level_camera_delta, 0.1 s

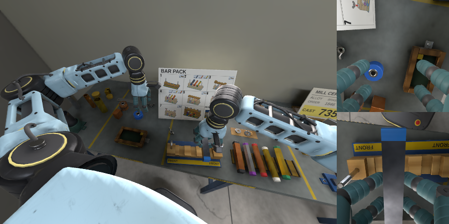R 148 422 202, 1 100 -1, -100 1 9, 17, tips 19 -16 130, 19 17 131, -19 17 131, -19 -16 131. L -120 397 386, 0 100 0, -6 0 -100, 57, tips 19 37 131, 19 -36 131, -19 -37 131, -19 37 131. Base. Head 29 50. Camera 578, 0 76 64, 100 0 0

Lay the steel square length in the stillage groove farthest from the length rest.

R435510509501498501485t500531481i500456467m500456467r500544466 L500500500500500500501i500499500m500499500r500501500 B500500500
